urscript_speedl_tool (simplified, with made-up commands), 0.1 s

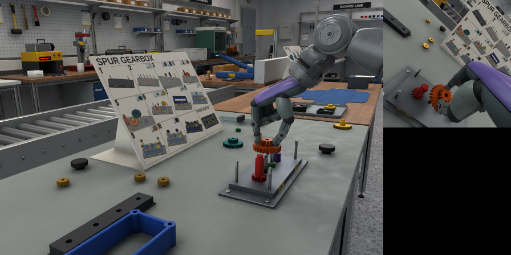R 156 192 632, 1 100 0, -86 1 51, 4, tips 16 32 121, 15 70 123, 7 33 70, -8 29 64, -17 31 56. Base. Camera 1137, -1 25 97, 100 2 0

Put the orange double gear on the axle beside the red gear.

speedl(in_tool([0.005, 0.000, 0.028, 0.00, -0.02, -0.13]), a=5)
rq_move(255)
set_thumb([0.000, 0.000, 0.000])
set_index([0.000, 0.000, 0.000])
set_middle([0.000, 0.000, 0.000])
set_ring([0.000, 0.000, 0.000])
set_little([0.000, 0.000, 0.000])
set_base([0.000, 0.000, 0.00])
